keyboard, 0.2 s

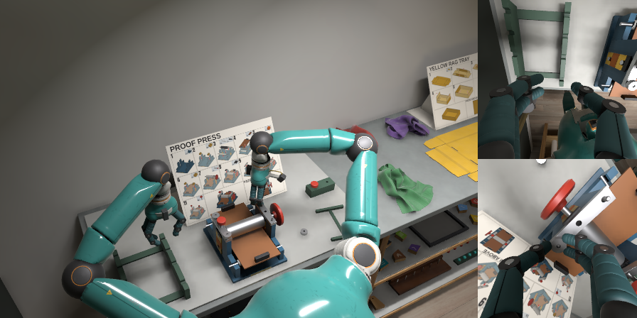R 66 1016 1052, 0 100 1, -32 1 -95, 16, tips 0 -17 145, 12 15 146, -12 16 146. L -215 956 838, 0 100 -1, 90 1 44, 42, tips 0 30 145, 12 -29 147, -12 -29 147. Base. Camera 1177, 0 63 78, 100 0 0

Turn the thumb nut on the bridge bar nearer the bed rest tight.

R> z4 thumb 0 -3 0 index 0 3 0 middle 0 4 0
